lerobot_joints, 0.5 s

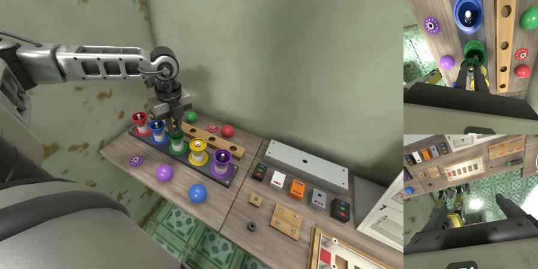R joints 13 124 20 121 -43 98 -143, 265 -305 1211, 0 0 -100, 0 -100 0, 110. L joints 90 74 -97 116 -93 84 -70, 376 322 951, -1 0 -100, 92 -38 0, 16. Torso joints 440. Base. Head 33 46. Camera 108 44 1315, 58 38 -72, 55 -84 0
{"right_j1.pos": 12.9, "right_j2.pos": 124.3, "right_j3.pos": 20.2, "right_j4.pos": 121.2, "right_j5.pos": -43.2, "right_j6.pos": 97.6, "right_j7.pos": -143.1, "right_grip.pos": 100, "left_j1.pos": 90.3, "left_j2.pos": 73.6, "left_j3.pos": -97.2, "left_j4.pos": 116.0, "left_j5.pos": -92.5, "left_j6.pos": 83.8, "left_j7.pos": -70.0, "left_grip.pos": 15, "t1.pos": 440.3, "forward.pos": 0.0, "left.pos": 0.0, "turn_left.pos": 0.0, "pan.pos": 33.1, "tilt.pos": 45.7}

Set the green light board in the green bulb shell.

{"right_j1.pos": 12.9, "right_j2.pos": 124.3, "right_j3.pos": 20.2, "right_j4.pos": 121.2, "right_j5.pos": -43.2, "right_j6.pos": 97.6, "right_j7.pos": -143.1, "right_grip.pos": 100, "left_j1.pos": 89.2, "left_j2.pos": 72.7, "left_j3.pos": -97.4, "left_j4.pos": 112.0, "left_j5.pos": -93.2, "left_j6.pos": 82.7, "left_j7.pos": -73.0, "left_grip.pos": 11, "t1.pos": 440.3, "forward.pos": 0.0, "left.pos": 0.0, "turn_left.pos": 0.0, "pan.pos": 33.0, "tilt.pos": 45.7}
